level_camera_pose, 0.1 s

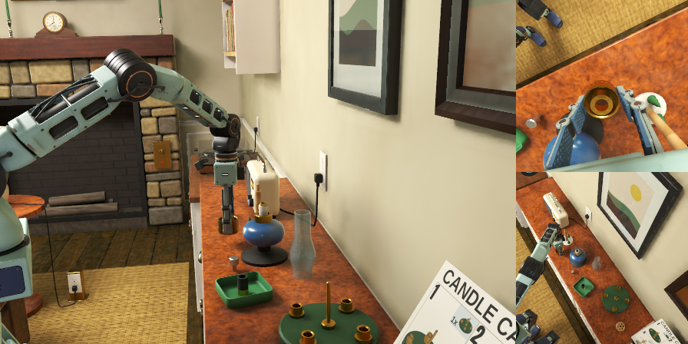R -97 471 1321, -1 100 -1, 4 1 100, 58. Camera 542, -1 24 97, 100 3 0
R476618580499600499504501600058

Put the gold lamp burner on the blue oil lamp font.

R476616580499600499504501600046
